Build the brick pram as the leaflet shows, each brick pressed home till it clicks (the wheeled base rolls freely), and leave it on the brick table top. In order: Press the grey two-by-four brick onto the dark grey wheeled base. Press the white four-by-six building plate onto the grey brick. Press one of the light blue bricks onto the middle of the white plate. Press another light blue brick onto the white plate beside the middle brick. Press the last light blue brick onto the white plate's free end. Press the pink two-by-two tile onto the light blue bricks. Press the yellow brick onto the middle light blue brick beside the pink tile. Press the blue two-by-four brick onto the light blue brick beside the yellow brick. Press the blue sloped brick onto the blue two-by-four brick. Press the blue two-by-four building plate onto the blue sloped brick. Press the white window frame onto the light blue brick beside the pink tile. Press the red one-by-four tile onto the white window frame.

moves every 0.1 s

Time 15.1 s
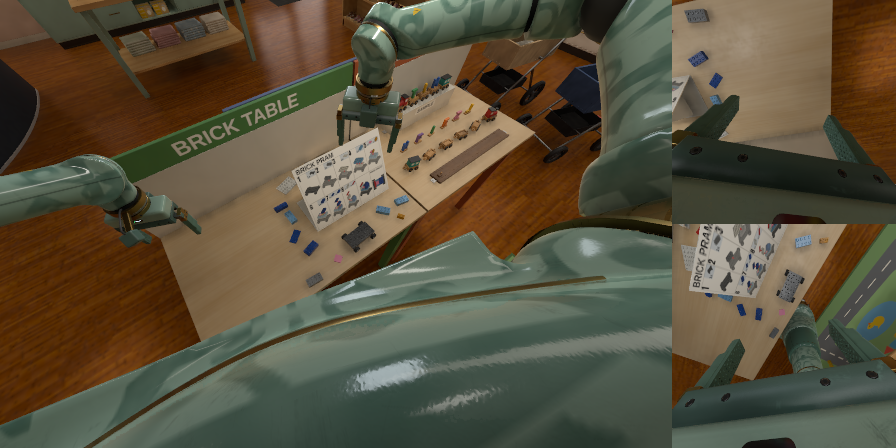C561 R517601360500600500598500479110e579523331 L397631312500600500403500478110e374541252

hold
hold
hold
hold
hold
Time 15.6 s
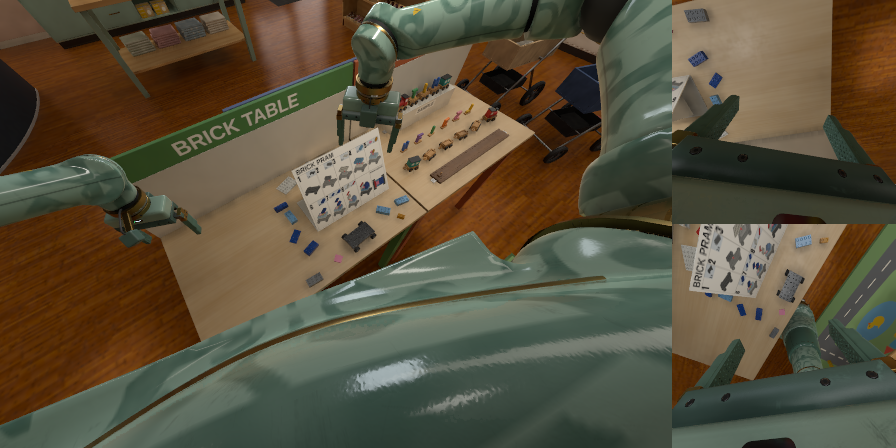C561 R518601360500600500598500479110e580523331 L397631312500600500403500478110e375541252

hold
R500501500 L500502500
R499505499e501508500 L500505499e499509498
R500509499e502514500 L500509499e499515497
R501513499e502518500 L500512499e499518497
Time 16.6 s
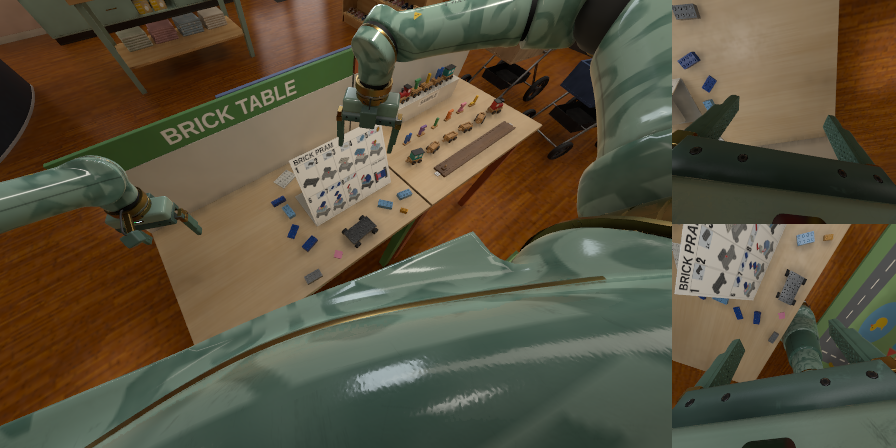C561 R517601359500600500598500479110e581525331 L397632311500600500403500477110e374543251

R501527499e501528501 L500527499e500528500
R500522500e501525500 L501523500e500525499
R500518500e501522500 L501519500e499522499
R500521500e501523501 L500520500e499523499
R500521499e501524501 L500521499e499523499
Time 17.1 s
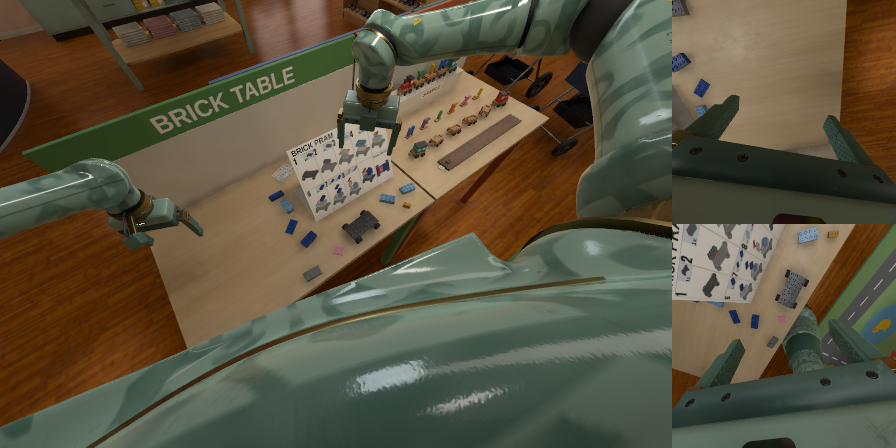C561 R518603359500600500598500479110e581527331 L397633311500600500403500477110e374545250

R500520499e501522501 L500520499e499522499
R500518500e501520501 L500518500e499521499
R501519500e501521501 L500519500e499521500
R501521500e501523501 L500521499e499523500
R500521499e501523501 L501521499e499524499
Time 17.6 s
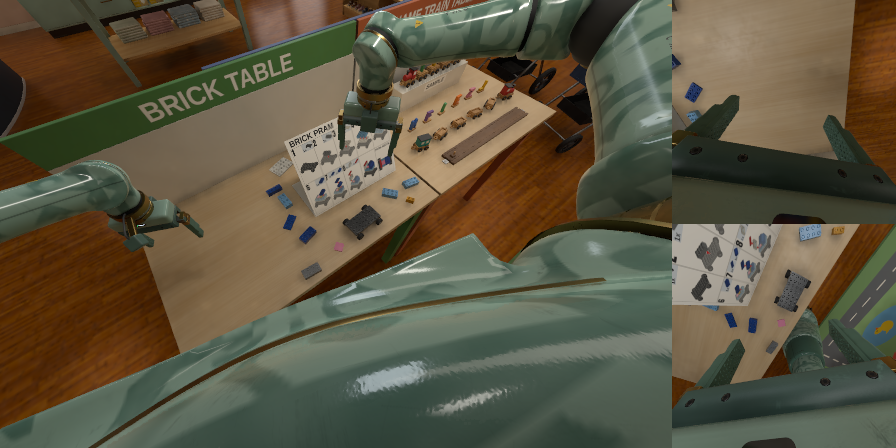C561 R518603358500600500598500479110e582528331 L397633310500600500403500477110e374546249

R500518500e501521501 L500518500e499521500
R500518500e501521501 L500518500e499520500
R500519499e501521501 L500519500e499521500
R500518499e501520501 L501518499e499520500
R500516499e501519501 L500516500e498518500
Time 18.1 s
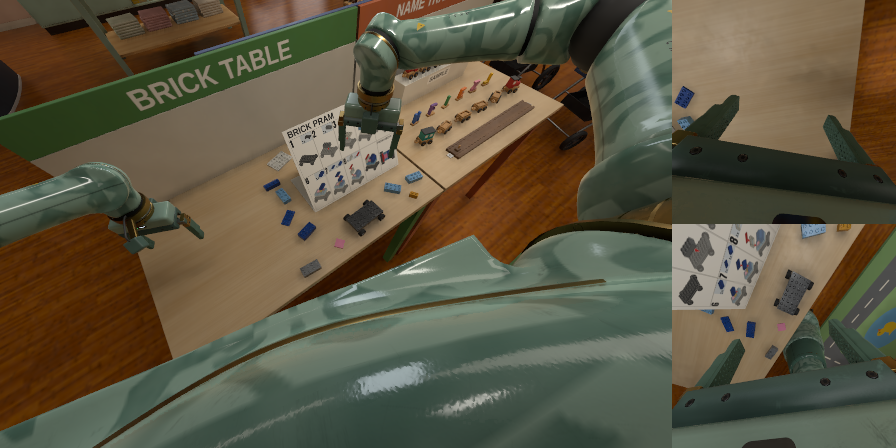C561 R518603357500600500598500479110e583529330 L398633309500600500403500477110e374548248

R500519499e501521501 L500519500e498521500
R500522500e501524502 L500522499e498525500
R500523500e501526502 L500523499e498526500
R500523500e501526502 L500522500e498525500
R500522500e501525502 L501522500e498524501
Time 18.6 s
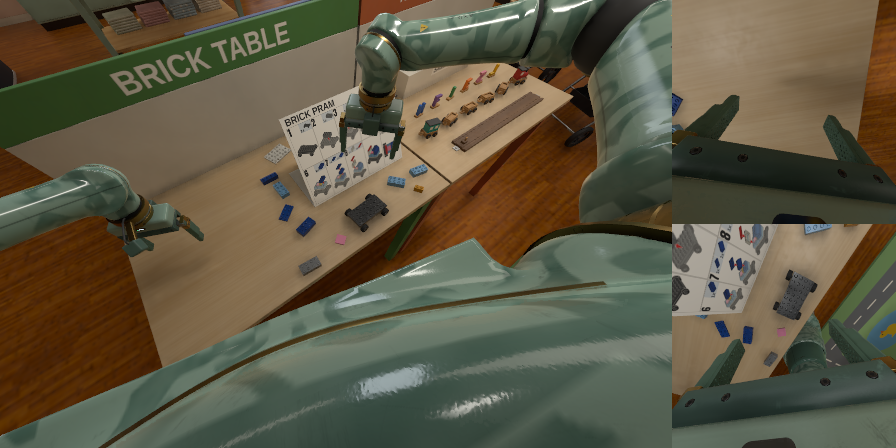C561 R519602356500600500598500479110e584530329 L398632308500600500403500477110e373548246

R501521499e501524502 L501522500e498524501
R501522499e501525502 L500523499e498525500
R500520500e501523502 L500520499e498523500
R500519500e501522502 L500518500e498521500
R500518500e501521502 L500518500e498521501
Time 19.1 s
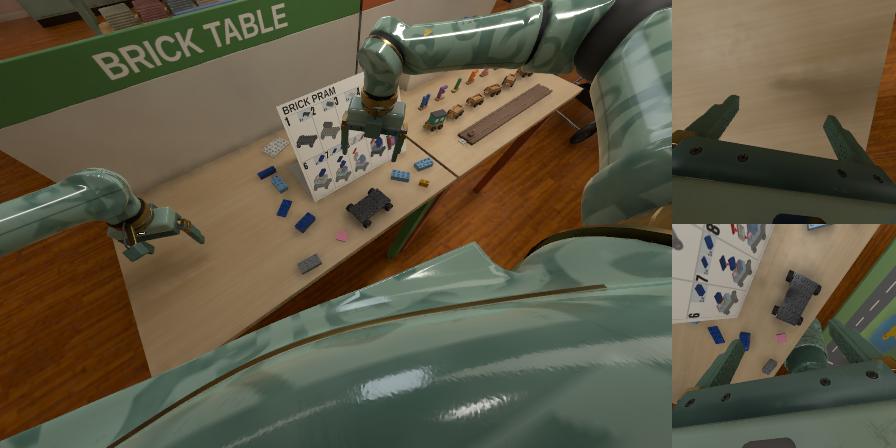C561 R520603354500600500598500479110e586532328 L399633306500600500403500477110e373550244

R500519499e501522503 L500520499e498522501
R500519499e501522503 L500519499e497522500
R500519500e502523503 L500519500e497522500
R500520500e502524503 L500520500e497523501
R501520499e502525503 L501520499e497524500
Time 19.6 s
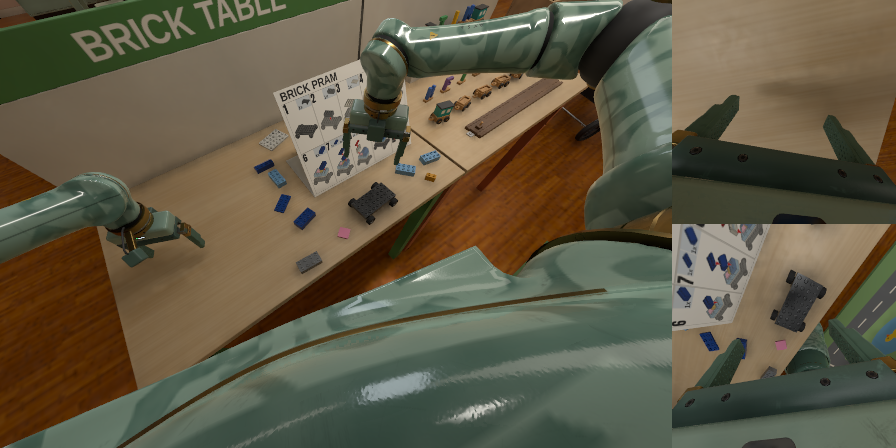C561 R521602351500600500598500479110e588534327 L400632303500600500403500477110e372551242

R500516499e502523503 L501517499e496523500
R500512500e502520503 L500512500e496519500
R500509500e502516502 L500509500e498516500
R501505499e501511501 L500505500e499509499
Le500504500
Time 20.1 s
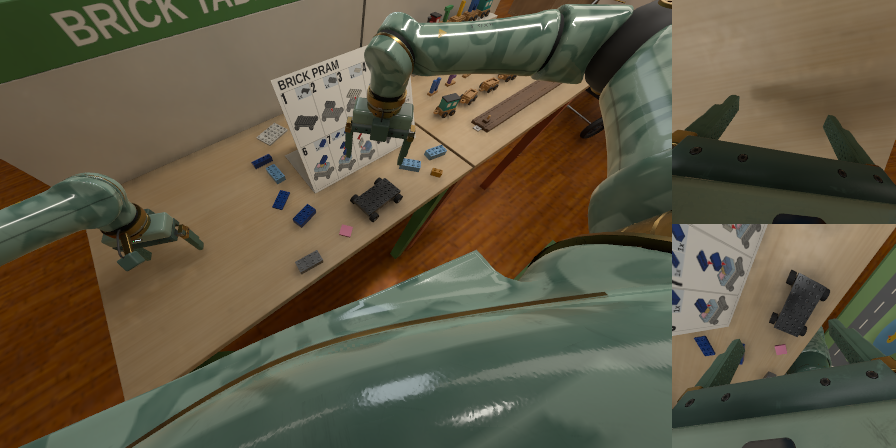C561 R522600348500600500598500479110e590535326 L401630301500600500403500477110e372552239

hold
hold
R499501499500500500497 L500500499
R496503495500502500500 L497496497
R492506490500505500493 L493491493
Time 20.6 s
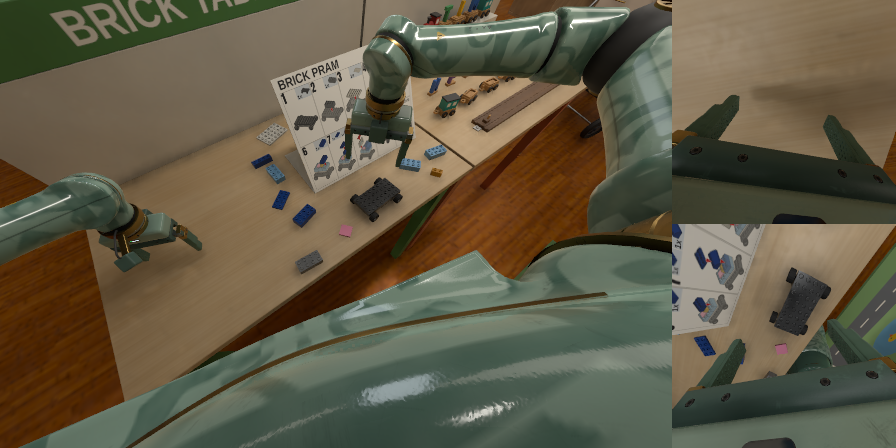C561 R521601347500600500597500477100e589535326 L400629300500600500403500477110e371552238

R485510480500509500500 L487482487
R478515471500512500491 L481474482
R473519464500515500500 L476468478
R471521461500517500491 L474465476499500499500
R469521459500518500500 L476466476
